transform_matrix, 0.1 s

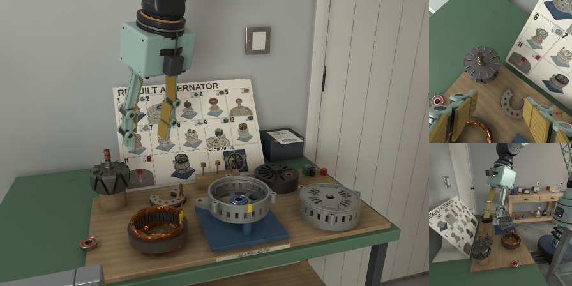R 993 451 213, 27 16 -95, 50 -86 0, 80. Camera 245 492 470, 90 -23 -36, -26 -97 -2
matrix: 0.819 0.504 0.274 0.993 0.479 -0.863 0.157 0.451 0.316 0.003 -0.949 0.213; gripper: 0.080

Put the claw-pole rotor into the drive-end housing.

matrix: 0.790 0.504 0.348 1.019 0.461 -0.864 0.204 0.494 0.403 -0.001 -0.915 0.217
